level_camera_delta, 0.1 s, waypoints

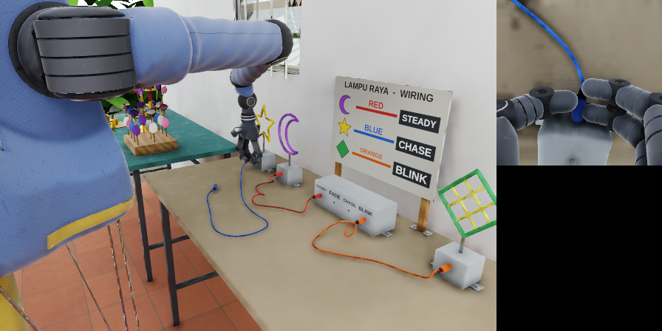R 1 527 1481, 4 100 2, -54 0 84, 4, tips 0 -13 157, 15 12 160, -15 14 161. Base. Camera 562, -1 34 94, 100 2 0

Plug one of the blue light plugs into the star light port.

R505500503499499501496t500513493i500489494m500487493 B500500500
